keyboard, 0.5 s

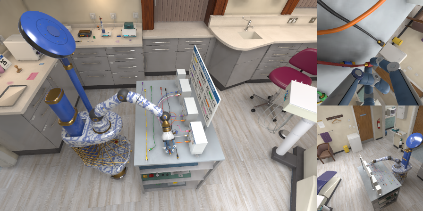R 95 1032 466, 15 70 -70, 15 -71 -69, 18, tips 0 29 101, 11 1 146, -11 1 146. Base. Camera 1968, 1 75 66, 100 -2 0

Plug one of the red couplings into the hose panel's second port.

> d14 r34 w13 q20 x15 thumb 0 0 1
